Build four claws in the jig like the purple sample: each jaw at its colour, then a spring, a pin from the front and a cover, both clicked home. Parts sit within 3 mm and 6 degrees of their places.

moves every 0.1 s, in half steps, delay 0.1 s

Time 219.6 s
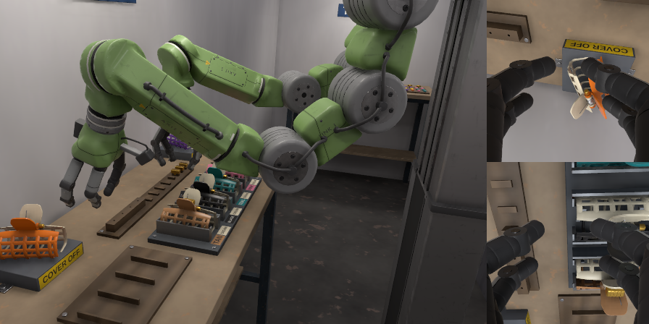C521 R462591484500600500596500474038t518473646i518527647m482536647r482464646e536548500 L433583415471592525474517405020t519518647i518482647m482460647r482541647e519562410

R478498605m500495500r500505500
R478500605m500495500r500505500
R477500608m500495500r500505500
R478504603m500496500r500504500
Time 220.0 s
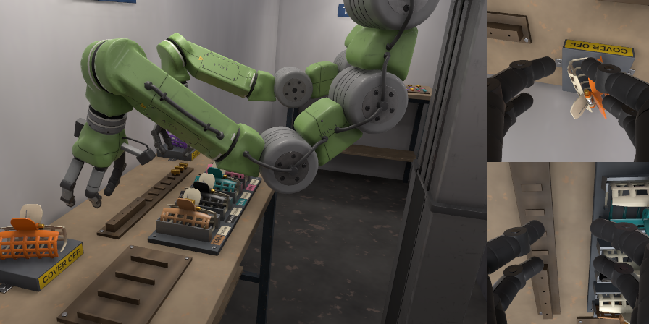C521 R457592507500600500596500474038t518473646i518527647m482531647r482469646e533547509 L434583415471592525474517405020t519518647i518482647m482460647r482541647e519562410

R481518592m500497500r500503500
R485532574
R491546552
R494556531
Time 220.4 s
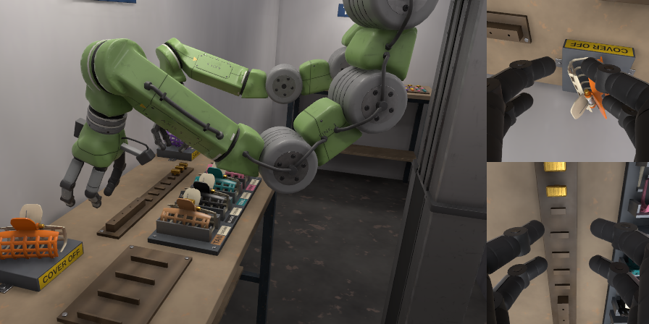C521 R452597525500600500597500474038t518473646i518527647m482527647r482473646e529546517 L434583415471592525474517405020t519518647i518482647m482460647r482541647e519562410

R500554515
R502544506
R502524501
hold
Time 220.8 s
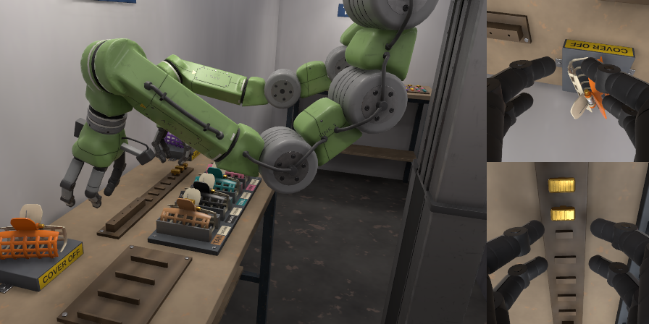C521 R452608528500600500596500474038t518473646i518527647m482527647r482473646e528550518 L434583415471592525474517405020t519518647i518482647m482460647r482541647e519562410

hold
R502498499
R502500499
R500510500
R498520501500502500500
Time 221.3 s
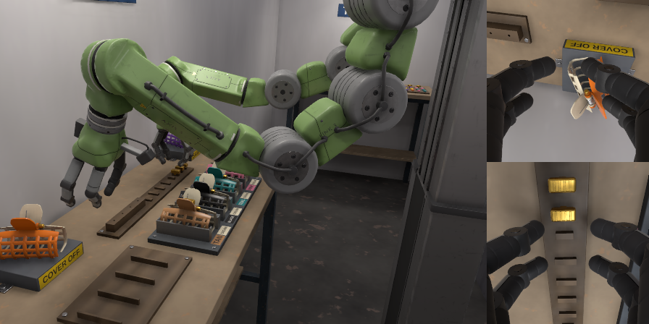C521 R452608528500600500596500474038t518473646i518527647m482527647r482473646e529550518 L434583415471592525474517405020t519518647i518482647m482460647r482541647e519562410

R496526501
R496526501500502500500
R498522501
R502518499
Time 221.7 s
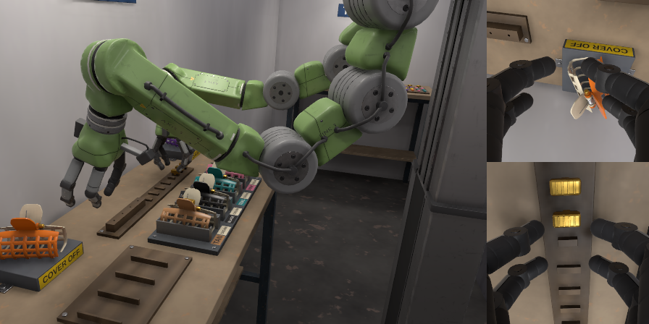C521 R450613528500600500596500473038t518473646i518527647m482527647r482473646e527551518 L434583415471592525474517405020t519518647i518482647m482460647r482541647e519562410

R502516499
R502514501
R502508501
hold
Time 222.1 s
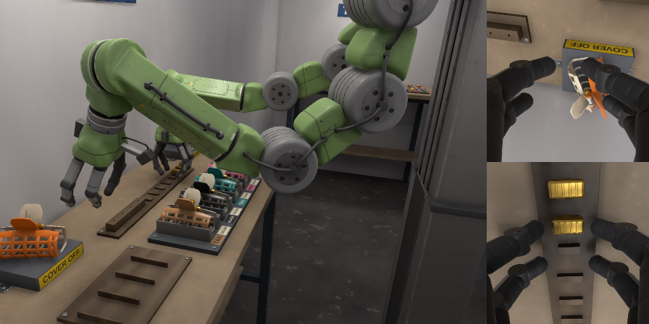C521 R450617528500600500596500472038t518473646i518527647m482527647r482473646e527552518 L434583415471592525474517405020t519518647i518482647m482460647r482541647e519562410

hold
hold
Rt500507500i500493500m500502500r500498500
hold
Rm500502500
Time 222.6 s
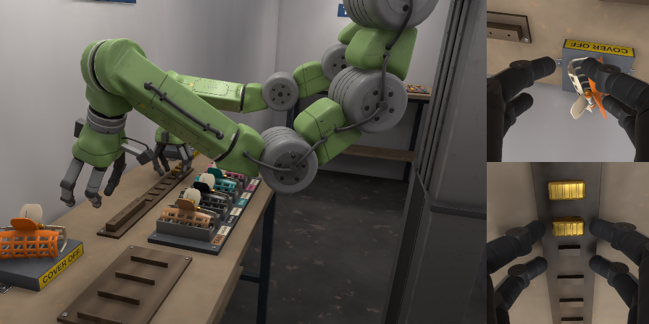C521 R450618528500600500596500472031t518477646i518524647m482528647r482472646e527552518 L434583415471592525474517405020t519518647i518482647m482460647r482541647e519562410

Ri500497500
Rt500501500i500498500
Rt500502500i500497499
Rt500503500i500496499
Rt500504500i500495499
Ri500494499
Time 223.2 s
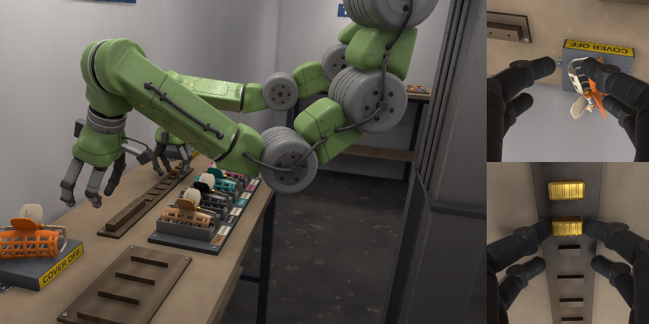C521 R450618528500600500596500472024t518480647i518520647m482529647r482471646e527552518 L434583415471592525474517405020t519518647i518482647m482460647r482541647e519562410

Rt500504500
Rt500504499i500493498
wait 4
R502500499
hold
hold
hold
R504478499
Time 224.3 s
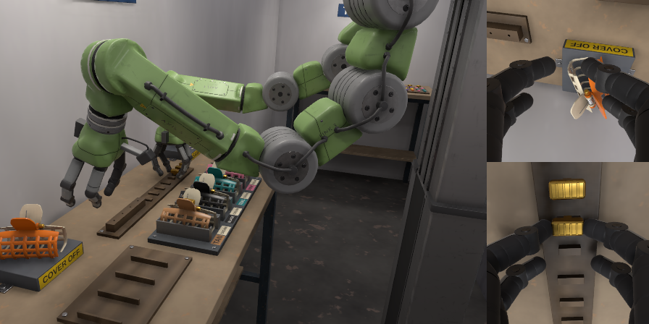C521 R450617528500600500596500472023t518481647i518520647m482529647r482471646e527552518 L434583415471592525474517405020t519518647i518482647m482460647r482541647e519562410

R504452499
R503426497
R508414492
R518412473
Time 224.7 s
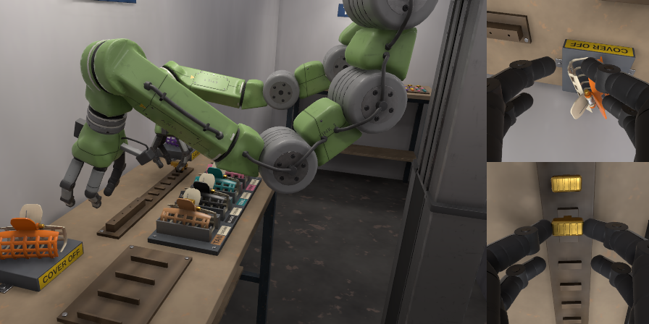C521 R450609528500600500596500472023t518481647i518520647m482529647r482471646e528550518 L434583415471592525474517405020t519518647i518482647m482460647r482541647e519562410

R528420451
R537444430
R544470416
R548488409
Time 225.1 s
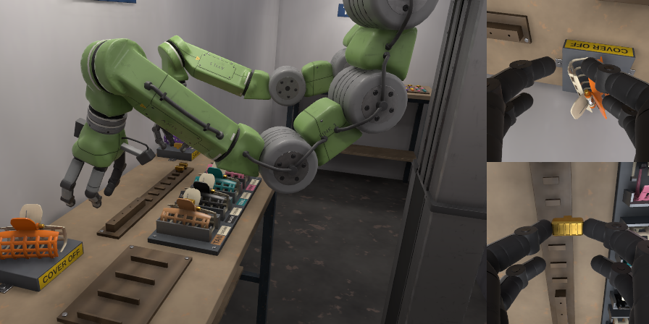C521 R455593518499600500596501472023t518481647i518520647m482529647r482471646e531547514 L434583415471592525474517405020t519518647i518482647m482460647r482541647e519562410

R549496406499498498500
R550500408
R548500409
R549500410
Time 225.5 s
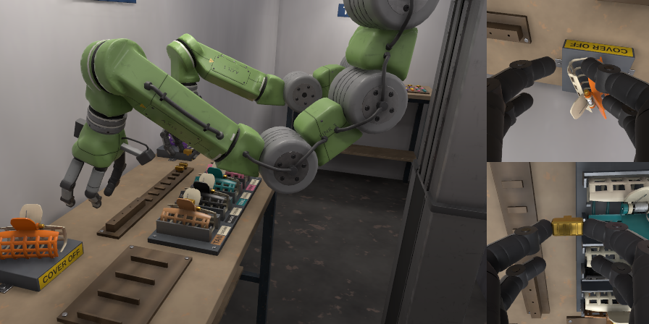C521 R465591498500600501596501473023t518481647i518520647m482529647r482471646e539550507 L434583415471592525474517405020t519518647i518482647m482460647r482541647e519562410

R549500410
R547500413498498501500
R543502420
R531514446
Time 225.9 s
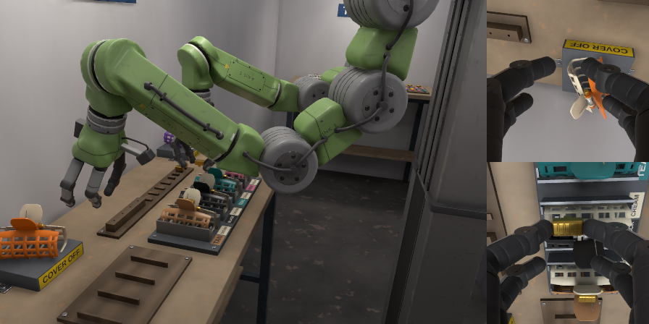C521 R475592478499600501596501474023t518481647i518520647m482529647r482471646e546552500 L434583415471592525474517405020t519518647i518482647m482460647r482541647e519562410

R519526472
R508518492
hold
hold
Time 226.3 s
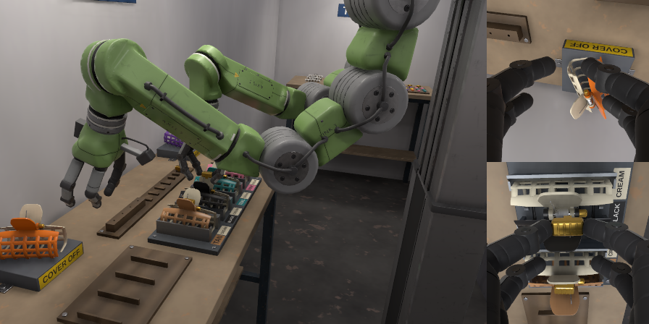C521 R479595470499600500597501474023t518481647i518520647m482529647r482471646e548555498 L434583415471592525474517405020t519518647i518482647m482460647r482541647e519562410

R502500501
hold
R502500499
R498508501500498500500
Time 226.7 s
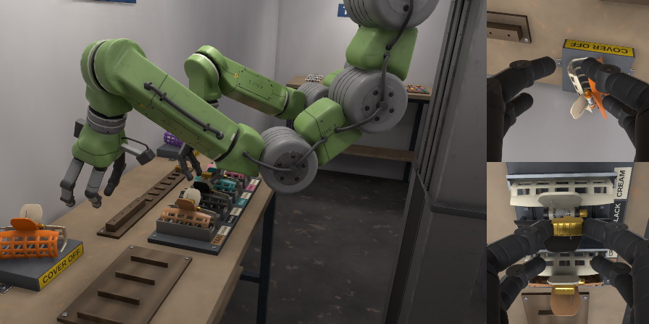C521 R479595470500600500597500474023t518481647i518520647m482529647r482471646e548555498 L434583415471592525474517405020t519518647i518482647m482460647r482541647e519562410

R494518502
R494520502500498500500
R498518501500498500500
R500514500
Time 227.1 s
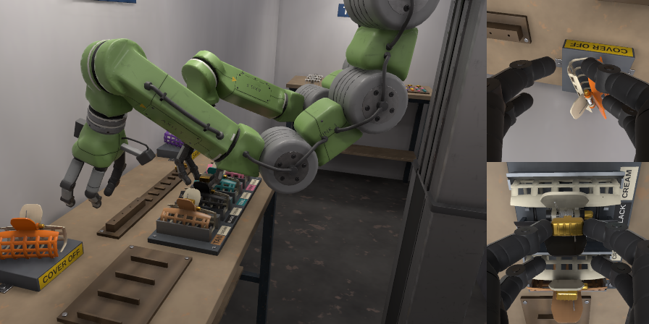C521 R478599470500600500597500475023t518481647i518520647m482529647r482471646e547556498 L434583415471592525474517405020t519518647i518482647m482460647r482541647e519562410

R502512501
R505512503
R502510501
R502506501
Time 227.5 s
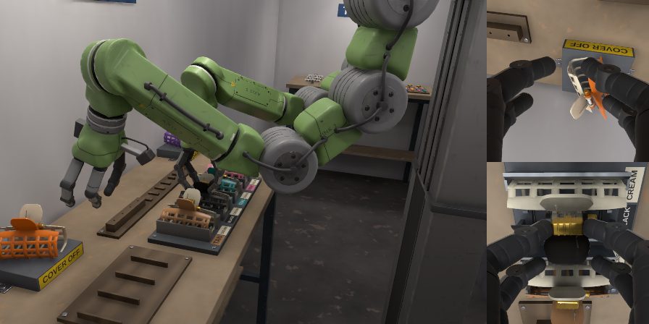C521 R478602470500600500597500476023t518481647i518520647m482529647r482471646e547558498 L434583415471592525474517405020t519518647i518482647m482460647r482541647e519562410

hold
hold
Rt500500499i500500499
Rt500500498
Rt500491499i500508500
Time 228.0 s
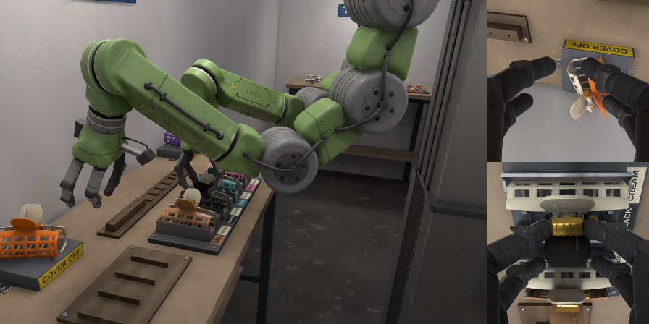C521 R478603470500600500597500476024t518480647i518520646m482529647r482471646e547558498 L434583415471592525474517405020t519518647i518482647m482460647r482541647e519562410

Rt500485499i500512500
Rt500487500
Rt500498500i500503500
Rt500505501i500497500
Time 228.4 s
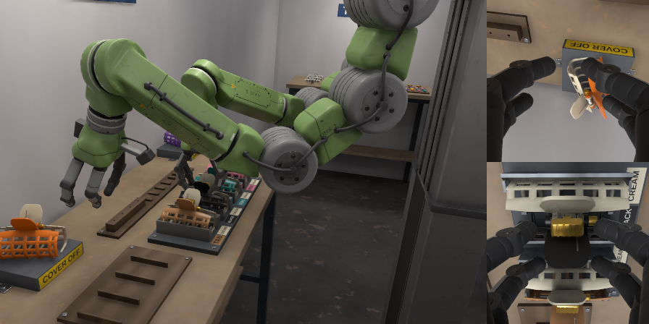C521 R478603470500600500597500476048t518466646i518531646m482529647r482471646e548558498 L434583415471592525474517405020t519518647i518482647m482460647r482541647e519562410

Rt500507501
Ri500497500
hold
hold
hold
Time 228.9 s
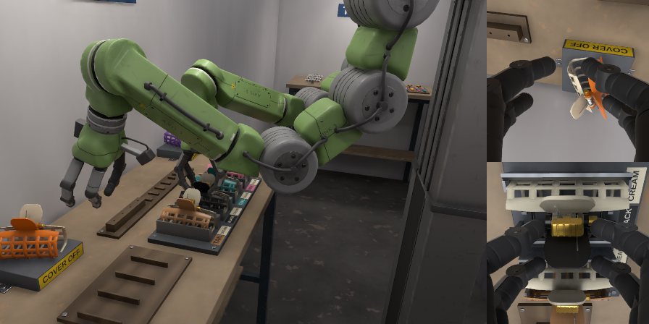C521 R478603470500600500597500476037t518474647i518527646m482529647r482471646e548558498 L434583415471592525474517405020t519518647i518482647m482460647r482541647e519562410

R502488501
R501480502500502500500
R501478504500504500500
R503480503
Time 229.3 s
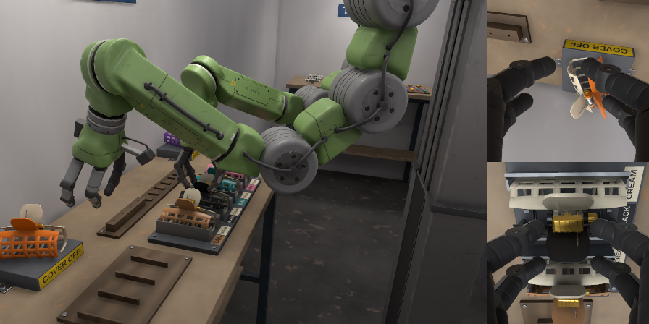C521 R477600470500600500597500475037t518474647i518527646m482529647r482471646e547557498 L434583415471592525474517405020t519518647i518482647m482460647r482541647e519562410

R502486501500502500500
hold
hold
hold
Rt500517500i500492502
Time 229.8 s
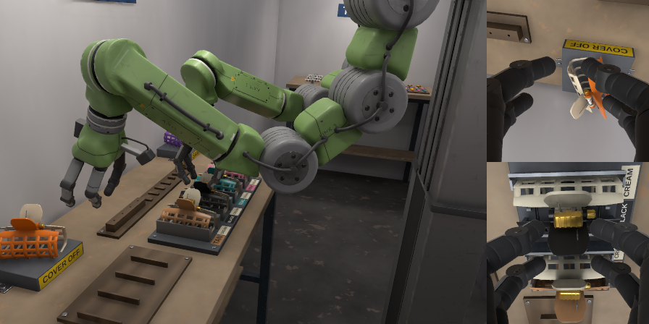C521 R477598470500600500596500473037t518474647i518527646m482529647r482471646e547556498 L434583415471592525474517405020t519518647i518482647m482460647r482541647e519562410

hold
Rt500515499i500491501
Ri500488499
Ri500488498
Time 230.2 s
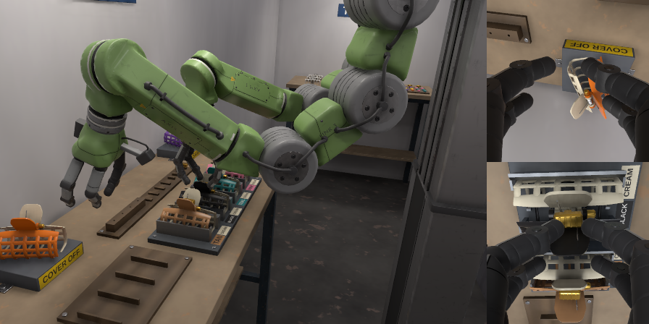C521 R477598470500600500596500473012t518491647i518518648m482529647r482471646e547556498 L434583415471592525474517405020t519518647i518482647m482460647r482541647e519562410

hold
hold
hold
hold
R503504503
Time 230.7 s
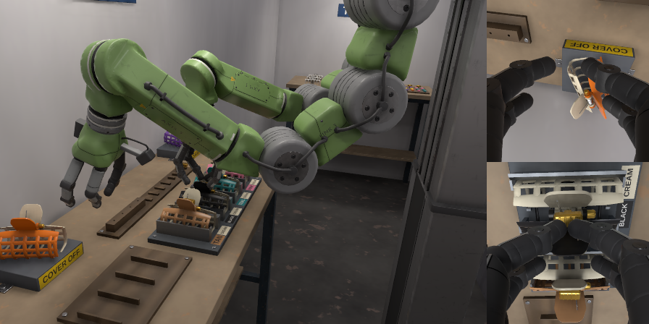C521 R477598470500600500596500473000t518492646i518508646m482529647r482471646e547556498 L434583415471592525474517405020t519518647i518482647m482460647r482541647e519562410

R505510503
R505510503
R503510503
R503514503i500500501
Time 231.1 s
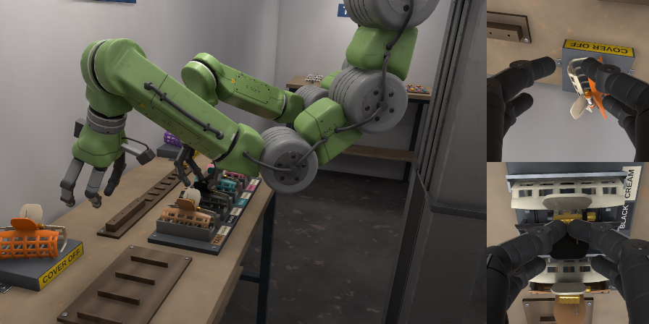C521 R478599470500600500596500473000t518492646i518508646m482529647r482471646e547557498 L434583415471592525474517405020t519518647i518482647m482460647r482541647e519562410

R503518503t500500501
R503522503i500500502
R503526505t500500502i500501503
Ri500500503
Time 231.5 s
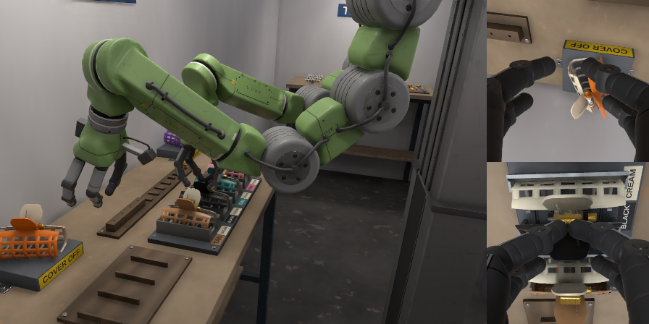C521 R477600470499600500596501473000t518493646i518508646m482529647r482471646e547557498 L434583415471592525474517405020t519518647i518482647m482460647r482541647e519562410

R505526505t500498502i500499502
hold
hold
R505504505t500499500i500500499
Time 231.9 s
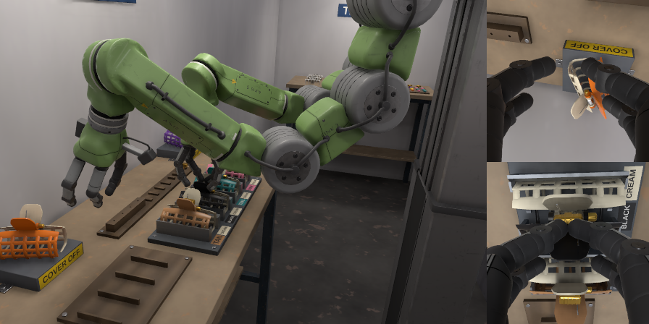C521 R477600470499600501596501473000t518493647i518508647m482529647r482471646e547557498 L434583415471592525474517405020t519518647i518482647m482460647r482541647e519562410

R504482507t500501500i500499500
R498460515t500499500i500502500m500501500r500499500
R495448526t500491499i500510500m500505500r500494500
R487464553t500482499i500517500m500511500r500489500e490468517 Le500502500
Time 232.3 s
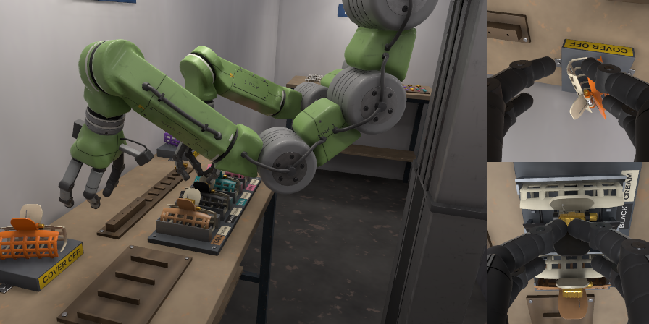C521 R476594472500600500596500473001t518492647i518509647m482530647r482470646e546555498 L433583415471592525474517405020t519518647i518482647m482460647r482541647e519562410

R476486581t500483499i500517500m500511500r500489500
R468498596m500507500r500493500
R465502601m500501500r500499500
R462500599m500498500r500502500
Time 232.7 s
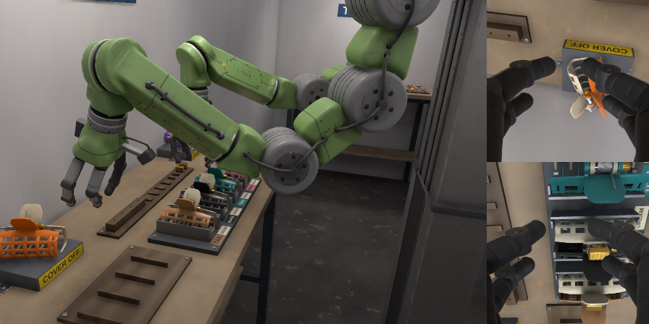C521 R471592489500600500596500473036t518474646i518526647m482540647r482460646e544551503 L434583415471592525474517405020t519518647i518482647m482460647r482541647e519562410

R464498599m500496500r500504500
R466498598m500495500r500505500
R467498600m500495500r500505500
R467500600m500495500r500505500
